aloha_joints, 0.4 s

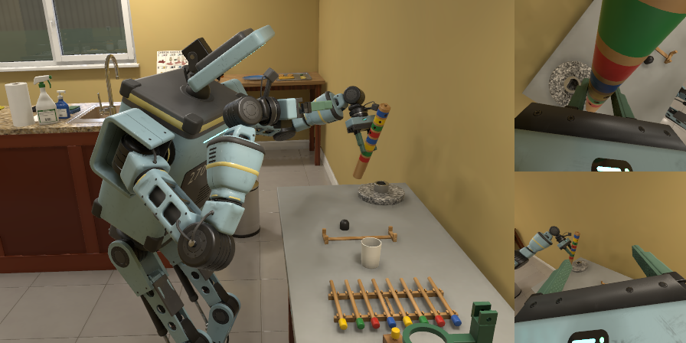R joints 84 27 -25 132 -118 66 11, 453 -39 487, 51 85 -7, 85 -49 19, 110. L joints 53 63 0 86 84 -95 -41, 509 524 211, 36 -36 -86, -68 -73 1, 40. Torso joints 426. Base. Camera 785 -1135 732, -38 86 -34, 92 39 -3
[0.932, 1.107, 0.006, 1.495, 1.464, -1.666, -0.714, 0.36, 1.460, 0.473, -0.428, 2.309, -2.056, 1.143, 0.187, 1.00, 0.426, 0.000, 0.000, 0.000]

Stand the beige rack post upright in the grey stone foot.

[1.001, 1.076, -0.027, 1.409, 1.447, -1.650, -0.764, 0.27, 1.459, 0.473, -0.428, 2.307, -2.056, 1.142, 0.185, 1.00, 0.426, 0.000, 0.000, 0.000]
